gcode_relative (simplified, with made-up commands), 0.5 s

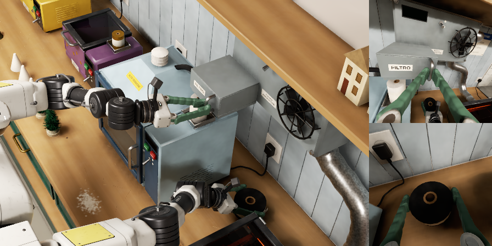R 884 -151 41, 84 -12 -53, -14 -99 0, 113. L 731 -46 468, 96 -24 -14, -24 -97 0, 9. Camera -34 -1066 1650, 40 59 -70, 85 -53 4

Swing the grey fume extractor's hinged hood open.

T1 G91 G1 X-6.6 Y0.7 Z46.8 A0.0 B-0.1 C0.5 S104.0
T2 G91 G1 X-0.2 Y5.2 Z15.7 A-6.8 B0.0 C0.0 S0.0
